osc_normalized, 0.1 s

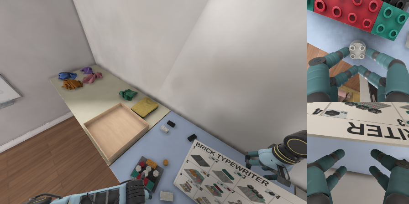R 270 -449 221, 0 0 -100, 51 86 0, 46, tips 19 -31 131, 19 31 131, -19 31 131, -19 -31 131. L 203 58 22, 0 0 -100, -22 -98 0, 25, tips 18 20 130, 19 -21 131, -19 -5 126, -19 5 126. Base. Camera 135 -4 737, 74 -2 -67, -3 -100 0

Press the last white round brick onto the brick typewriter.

[0.000, 0.000, 0.000, 0.000, 0.000, 0.000, 0.17, 0.000, 0.000, 0.000, 0.000, 0.000, 0.000, 0.000, 0.000, 0.000, 0.000, 0.000, 0.000, 0.000, 0.000, 0.000, 0.000, 0.000, 0.000, 0.83, 0.000, -0.009, -0.005, 0.000, 0.010, -0.009, 0.000, 0.010, -0.008, 0.000, -0.010, -0.008, 0.000, 0.000, 0.000]
